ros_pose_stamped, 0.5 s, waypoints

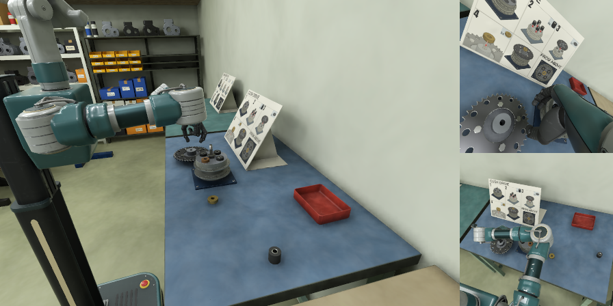R 457 145 116, 0 1 -100, 94 -33 0, 41, tips 15 19 124, 24 75 125, 6 75 125, -10 40 66, -22 39 59. Base. Camera 310 -816 480, 28 87 -41, 95 -32 -3
pose: {position: {x: 0.4573, y: 0.1455, z: 0.1164}, orientation: {x: -0.815, y: -0.580, z: -0.003, w: 0.002}}
gripper: {position: 0.0415}
thumb: {thumb_x: 0.0151, thumb_y: 0.0186, thumb_z: 0.1242}
index: {index_x: 0.0237, index_y: 0.0750, index_z: 0.1255}
middle: {middle_x: 0.0060, middle_y: 0.0752, middle_z: 0.1254}
ring: {ring_x: -0.0099, ring_y: 0.0402, ring_z: 0.0660}
little: {little_x: -0.0216, little_y: 0.0394, little_z: 0.0594}
base: {forward: 0.0000, left: 0.0000, turn_left: 0.000}

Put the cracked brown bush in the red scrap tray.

pose: {position: {x: 0.4945, y: -0.0022, z: 0.1887}, orientation: {x: -0.815, y: -0.579, z: -0.002, w: 0.001}}
gripper: {position: 0.0417}
thumb: {thumb_x: 0.0152, thumb_y: 0.0184, thumb_z: 0.1242}
index: {index_x: 0.0236, index_y: 0.0751, index_z: 0.1255}
middle: {middle_x: 0.0060, middle_y: 0.0750, middle_z: 0.1254}
ring: {ring_x: -0.0101, ring_y: 0.0400, ring_z: 0.0667}
little: {little_x: -0.0212, little_y: 0.0397, little_z: 0.0595}
base: {forward: -0.0001, left: -0.0001, turn_left: 0.000}
